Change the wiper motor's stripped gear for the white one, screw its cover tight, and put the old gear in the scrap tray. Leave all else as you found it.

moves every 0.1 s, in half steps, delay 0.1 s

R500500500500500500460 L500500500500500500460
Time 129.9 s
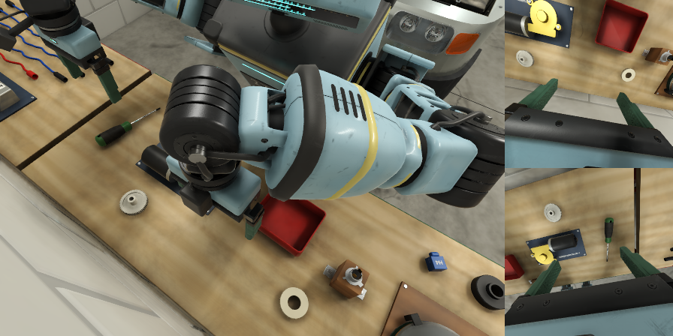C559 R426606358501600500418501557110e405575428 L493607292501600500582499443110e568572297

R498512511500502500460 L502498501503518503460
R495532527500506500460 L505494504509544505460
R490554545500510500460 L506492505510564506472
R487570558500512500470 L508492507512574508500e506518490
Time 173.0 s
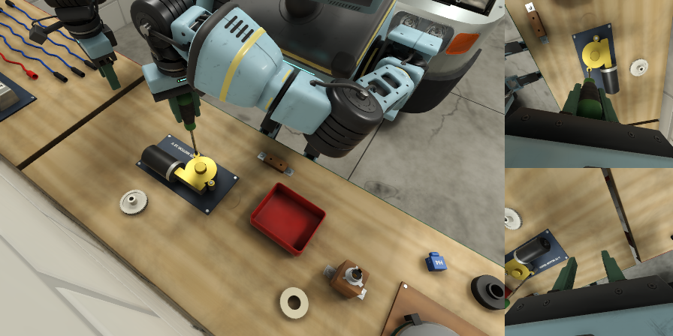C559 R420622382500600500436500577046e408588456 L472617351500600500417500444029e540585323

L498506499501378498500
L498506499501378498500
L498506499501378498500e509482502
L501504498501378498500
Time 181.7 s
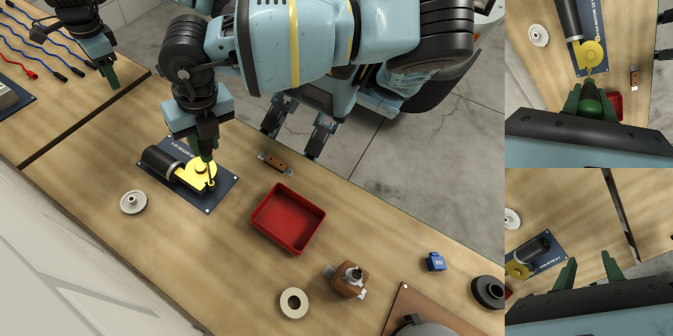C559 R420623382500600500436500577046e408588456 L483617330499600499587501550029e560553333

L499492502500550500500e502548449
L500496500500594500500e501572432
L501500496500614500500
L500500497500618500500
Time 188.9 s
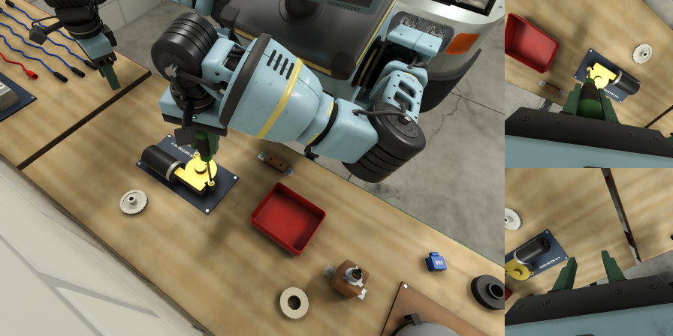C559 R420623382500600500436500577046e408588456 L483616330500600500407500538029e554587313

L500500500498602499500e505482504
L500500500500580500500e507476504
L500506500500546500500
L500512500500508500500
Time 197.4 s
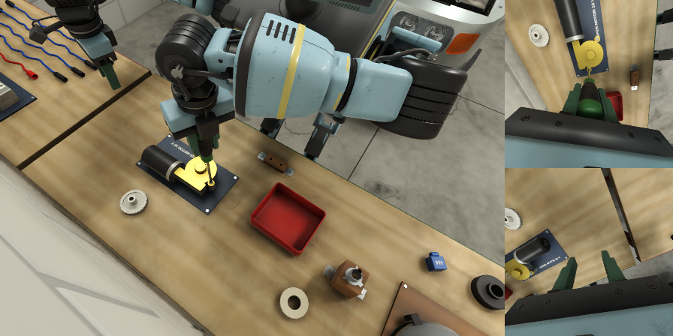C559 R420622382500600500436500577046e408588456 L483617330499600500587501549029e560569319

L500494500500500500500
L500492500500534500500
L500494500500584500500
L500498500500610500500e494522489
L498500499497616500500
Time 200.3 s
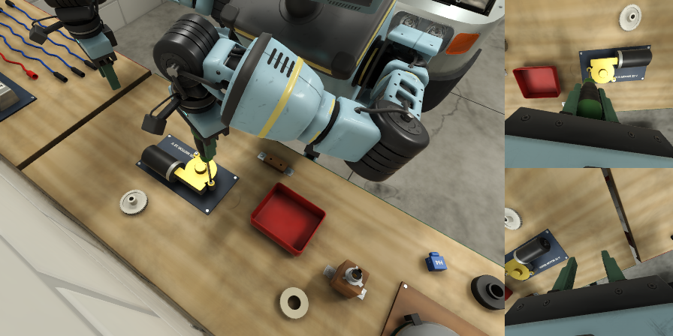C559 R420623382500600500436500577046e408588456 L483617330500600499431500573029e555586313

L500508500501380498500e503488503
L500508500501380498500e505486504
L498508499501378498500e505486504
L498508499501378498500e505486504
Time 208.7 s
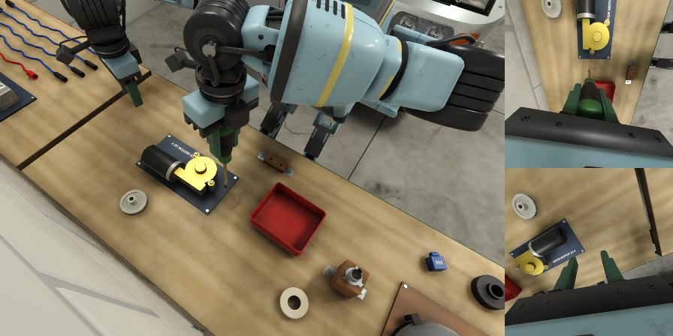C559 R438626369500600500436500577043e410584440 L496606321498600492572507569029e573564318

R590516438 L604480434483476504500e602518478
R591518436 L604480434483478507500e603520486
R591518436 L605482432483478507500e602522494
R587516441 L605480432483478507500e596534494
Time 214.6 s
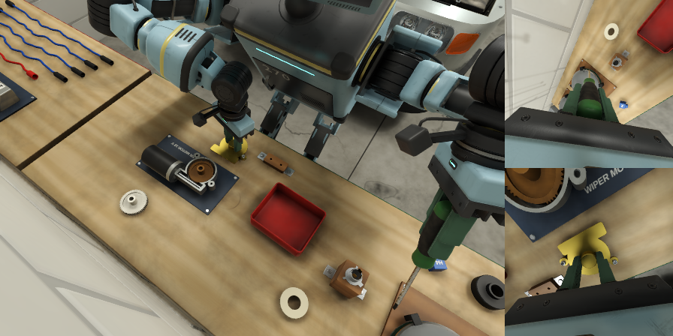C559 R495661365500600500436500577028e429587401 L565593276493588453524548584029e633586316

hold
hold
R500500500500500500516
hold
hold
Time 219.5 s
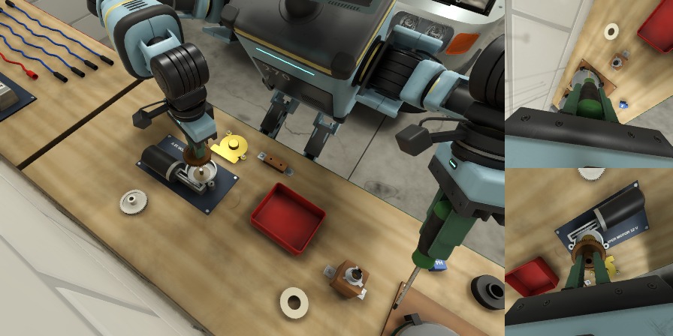C559 R477633339500600500436500577017e432580402 L565593276493588453524548584029e633586316

hold
hold
B500504500
B500510500
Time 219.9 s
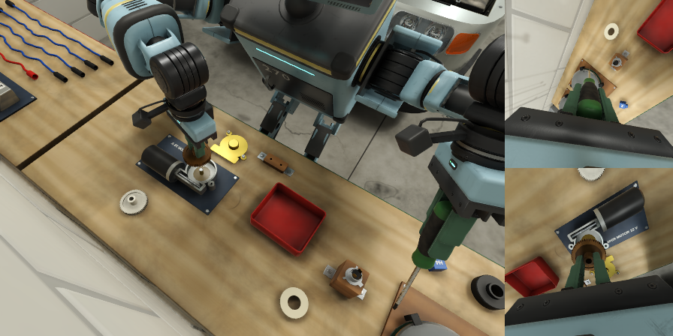C559 R477633339500600500436500577017e431580402 L565593276493588453524548584029e633586316

B500517500
B499523500
B499528500
B499532500
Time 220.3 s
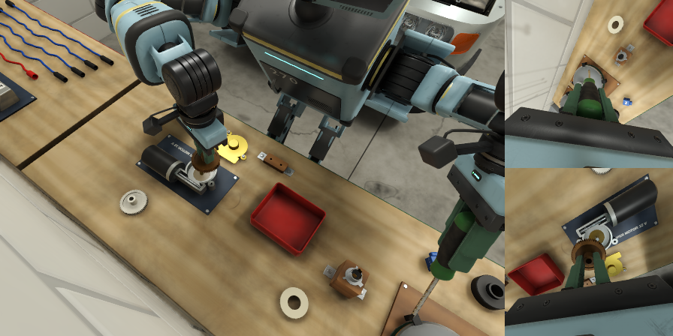C559 R483633334500600500436500577017e437580398 L572593271493588453524548584029e639586312

B500534500
B500533500
B499531500
B499529500
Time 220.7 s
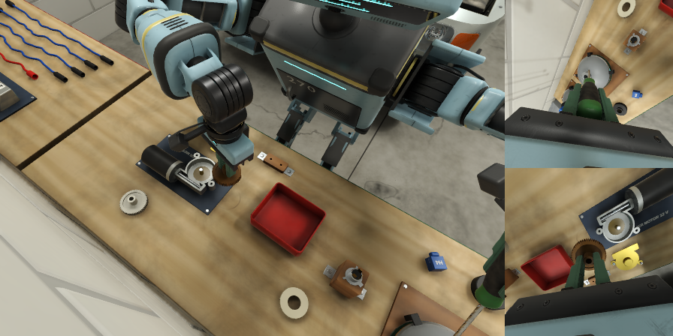C559 R496633326500600500436500577017e449580390 L584593263493588453524548585029e651586304

B500524500
B500519500
B500512500
hold
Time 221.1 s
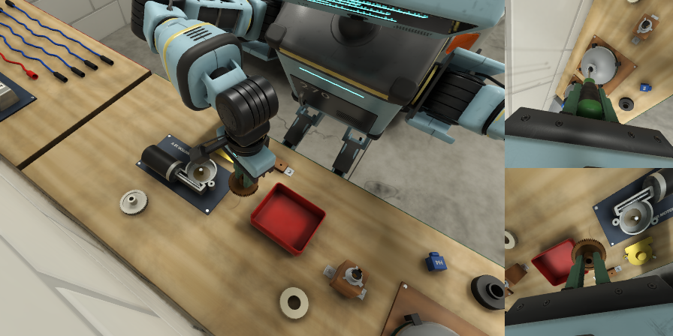C559 R504633321500600500436500577017e458580384 L592593257493588453524547585029e660586298

hold
hold
hold
hold
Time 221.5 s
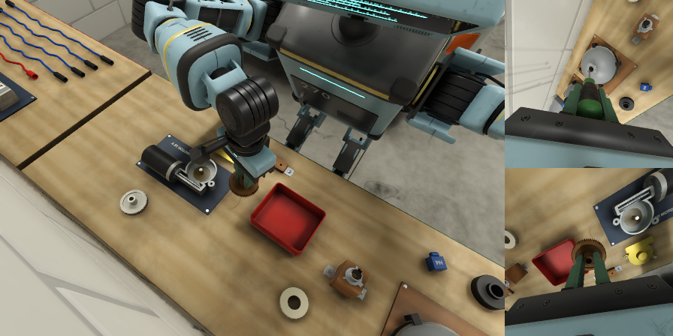C559 R504633321500600500436500577017e459580384 L592593258493588453524548584029e661586298

hold
hold
hold
R524506494
R550512485
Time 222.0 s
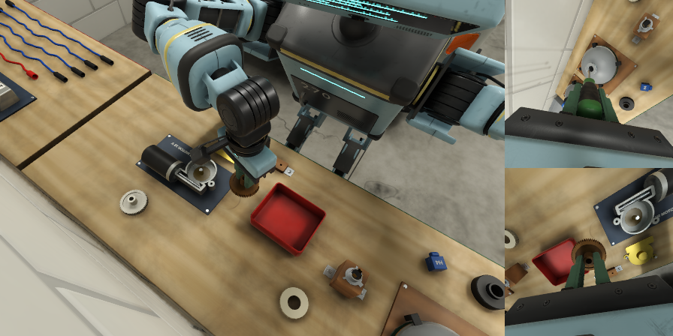C559 R504633321500600500436500577017e460580383 L592593258493588453524548584029e661586298

R574516477
R583518475
R581518475
R571516477e551504463
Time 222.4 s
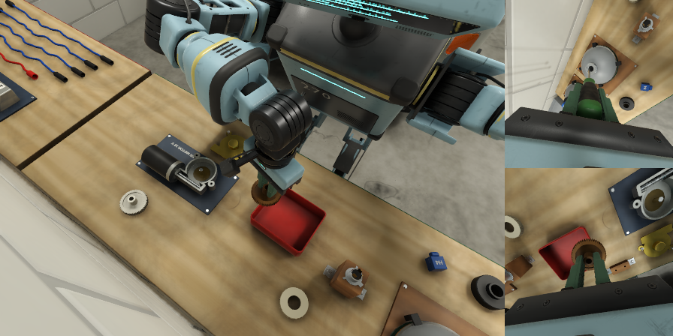C559 R518636317500600500436499577017e468581375 L592593258493588453524548585029e661586298

R556512482e542500473
R539508489e530502481
R521504494e515500492
hold
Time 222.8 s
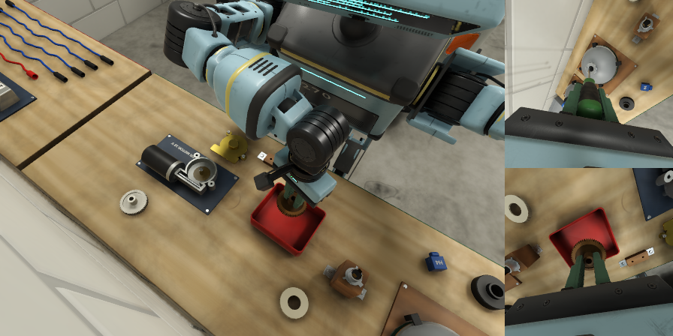C559 R531639313500600500436500577017e477582369 L592593258493588453524548584029e661586298

R500500500
hold
hold
R494522495
R489544488
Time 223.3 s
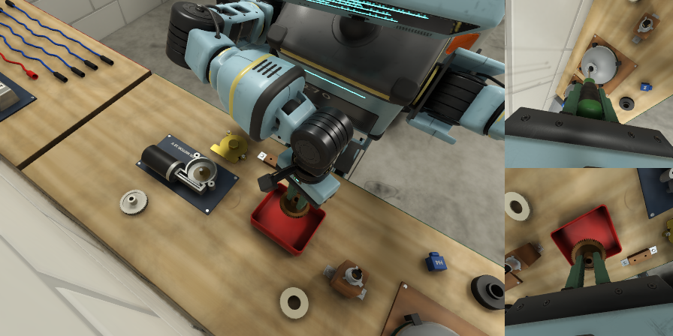C559 R532639312500600500436500577017e478582368 L592593258493588453524548585029e661586298

R491558489
R495560496
R500554500
R500544500
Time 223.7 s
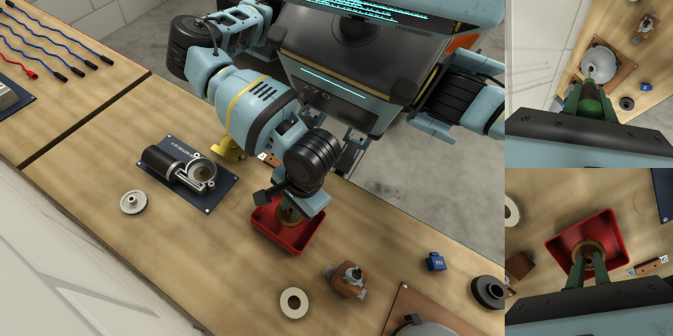C559 R530650311500600500436500577017e477588366 L592593258493588453524548585029e661586298

R500534500
R500524500
R500512500
hold
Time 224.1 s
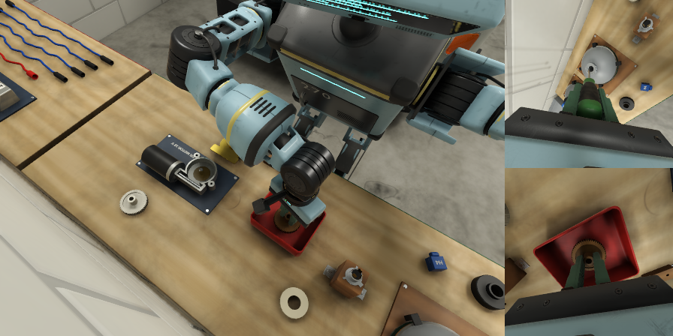C559 R530658311500600500436500577017e476592365 L592593258493588453524548584029e661586298

hold
R500502500500500500518
hold
hold
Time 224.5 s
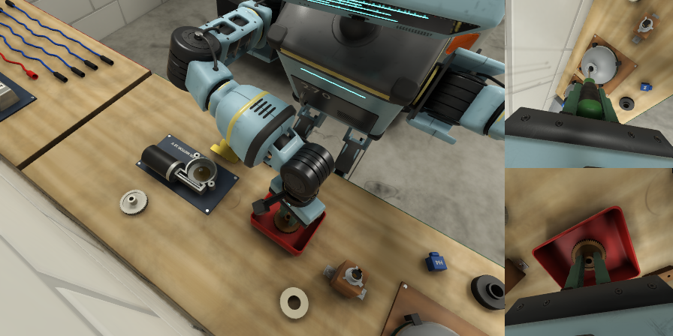C559 R530659311500600500436500577026e476592365 L592593258493588453524548584029e661586298

hold
hold
hold
R500486500
R500464500
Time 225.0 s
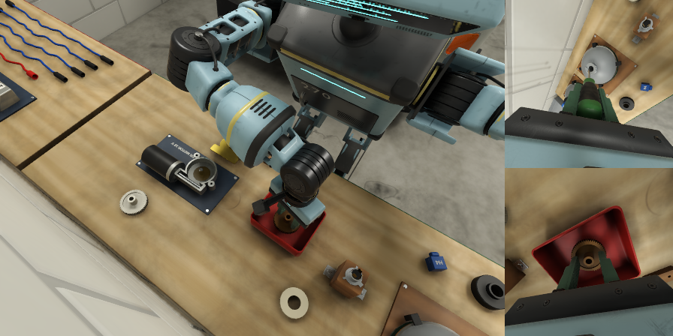C559 R530659311500600500436500577036e476592365 L592593258493588453524548584029e661586298

R500442500e503468508
R500428500e506458511
R500424500
R500426500
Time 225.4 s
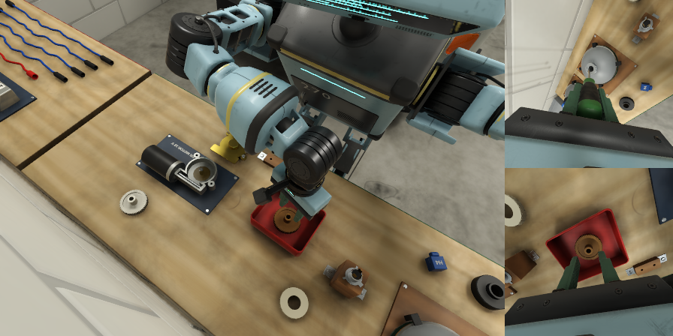C559 R530646311500600500436500577036e477586367 L592593258493588453524548584029e661586298

R500438500
R500452500
R502472501
R500488500
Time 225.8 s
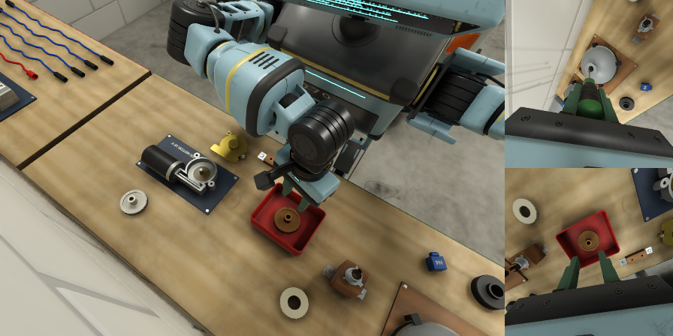C559 R530633311500600500436500577036e478580369 L592593258493588453524548584029e661586298

R500498500
hold
hold
B500498500
B500493500
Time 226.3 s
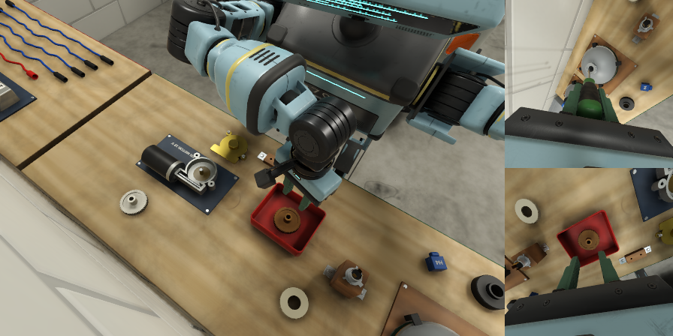C559 R530632311500600500436500577036e479580369 L592593258493588453524548584029e661586298

B500487500
B501480500
B501474500
B501470500
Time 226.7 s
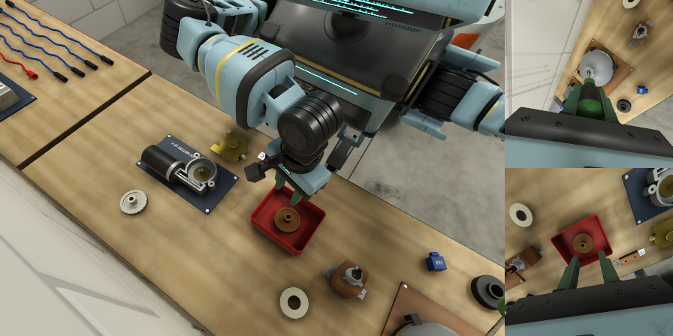C559 R523632315500600500436500577036e472580373 L586593262493588453524548585029e654586302

B501468500
B501467500
B500467500
B500469500
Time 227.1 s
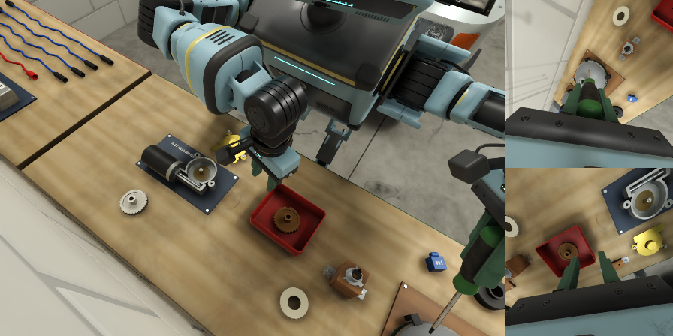C559 R511632323500600500436500577036e460580381 L573593270493588453524548585029e642586310

B501473500
B501478500
B501483500
B500490500
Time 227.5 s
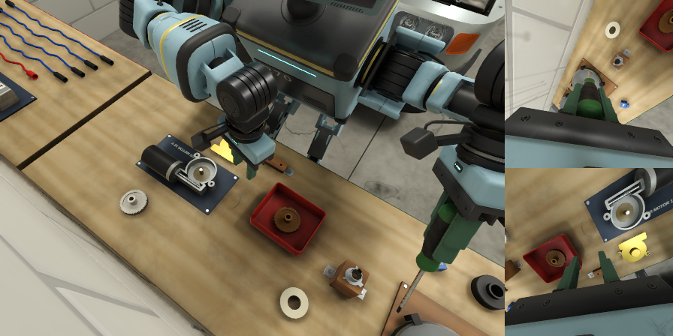C559 R503632328500600500436500577036e453580386 L565593275493588453524548584029e635586315

hold
hold
hold
hold
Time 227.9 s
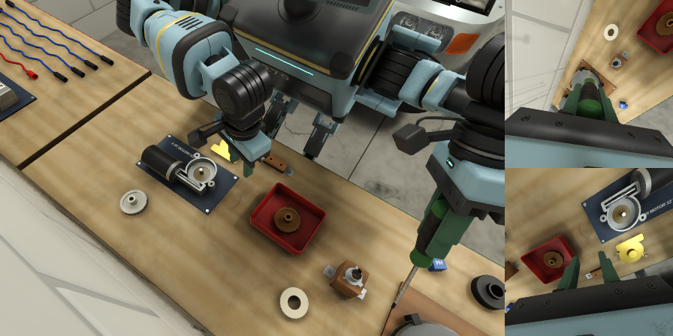C559 R502632329500600500436500577036e451580387 L565593276493588453524548585029e632586316

hold
hold
hold
R466504497
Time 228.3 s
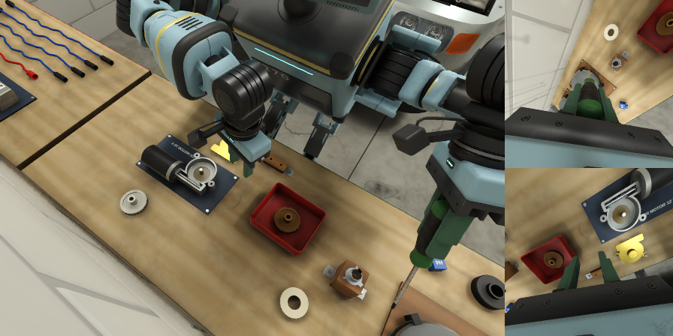C559 R502632329500600500436500577036e451580387 L564593276493588453524548584029e633586316

R429508493500502500500
R399510491500504500500
R386510490500504500500
R378512491500504500500
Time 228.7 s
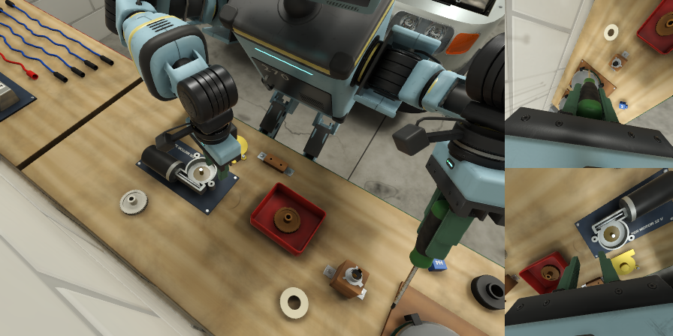C559 R482634327500600500437500578036e440583392 L564593276493588453524548584029e632586316

R376514489500504500500
R376512489500504500500e461516527
R379512489500504500500e469512523
R386510490500504500500
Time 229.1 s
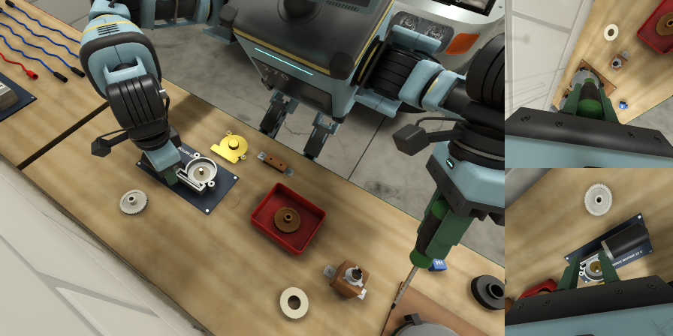C559 R455637325500600500440500580036e431587398 L564593276493588453524548584029e633586316

R399512491
R430522495502502501500
R463530497
R486520498
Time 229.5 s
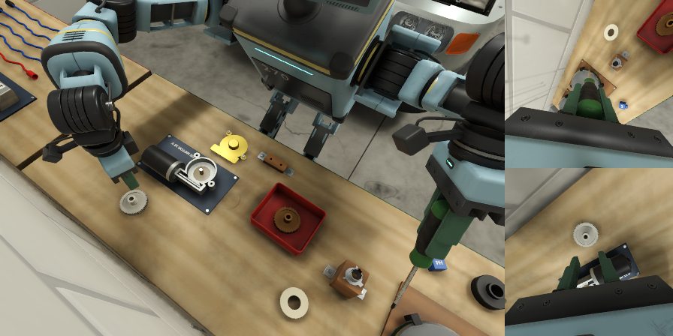C559 R440641323500600501441500581036e428590400 L564593276493588453524548584029e633586316

R497508500
hold
hold
hold
R492522485
